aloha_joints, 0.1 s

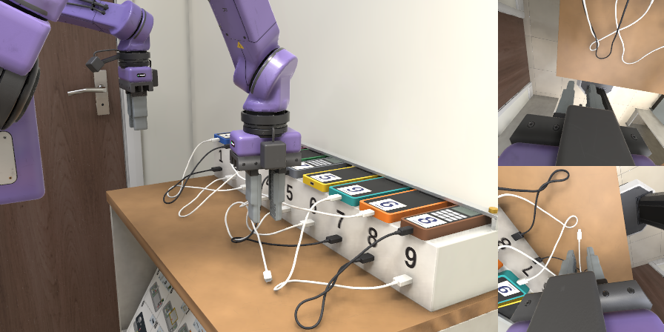R joints 151 7 14 120 -13 -41 140, 428 -188 111, 0 -1 -100, -98 20 0, 23. L joints 157 69 27 134 -46 -94 79, 370 273 172, 0 0 -100, 0 -100 0, 26. Torso joints 774. Base. Camera 73 -811 387, 45 85 -27, 88 -47 0
[2.749, 1.197, 0.470, 2.331, -0.794, -1.636, 1.381, 0.27, 2.638, 0.129, 0.239, 2.100, -0.225, -0.713, 2.448, 0.24, 0.774, 0.000, 0.000, 0.000]

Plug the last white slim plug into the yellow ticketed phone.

[2.750, 1.198, 0.468, 2.332, -0.795, -1.637, 1.383, 0.27, 2.600, 0.069, 0.205, 2.105, -0.163, -0.620, 2.562, 0.24, 0.774, 0.000, 0.000, 0.000]
